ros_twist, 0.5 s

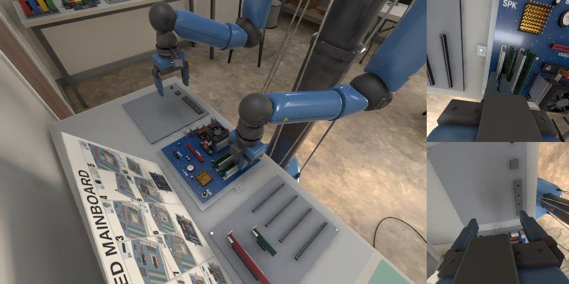R 411 -279 126, 0 0 -100, -100 0 0, 94. L 396 82 44, 0 0 -100, 0 -100 0, 9. Base. Camera 675 271 556, -40 -47 -78, -78 62 3

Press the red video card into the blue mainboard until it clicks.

right_twist: {linear: {x: 0.000, y: 0.000, z: 0.000}, angular: {x: 0.00, y: 0.00, z: 0.00}}
right_gripper: {position: 0.094}
left_twist: {linear: {x: 0.004, y: 0.003, z: 0.067}, angular: {x: 0.00, y: 0.00, z: 0.00}}
left_gripper: {position: 0.009}
cmd_vel: {linear: {x: 0.000, y: 0.000}, angular: {z: 0.000}}
